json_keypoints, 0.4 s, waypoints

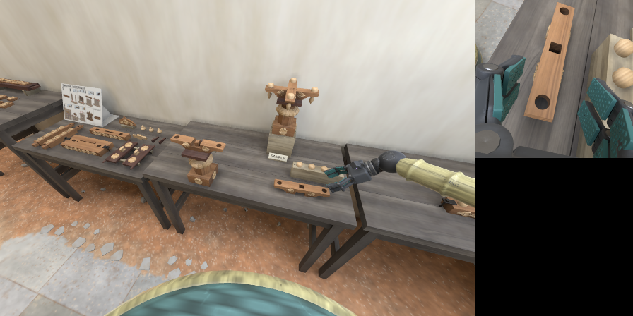R 726 -328 104, 5 72 -69, 100 -7 1, 74. Base. Head 9 43. Camera 132 12 734, 73 12 -68, 16 -99 0
{"arm": {"points": [719.3, -414.8, 186.4, 679.1, -324.9, 103.4, 772.7, -331.4, 103.9]}, "base": [0.0, 0.0, 0.000], "head": [0.161, 0.743]}

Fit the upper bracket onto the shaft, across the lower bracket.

{"arm": {"points": [719.4, -419.6, 158.9, 679.2, -330.1, 75.4, 772.8, -336.7, 76.0]}, "head": [0.159, 0.743]}
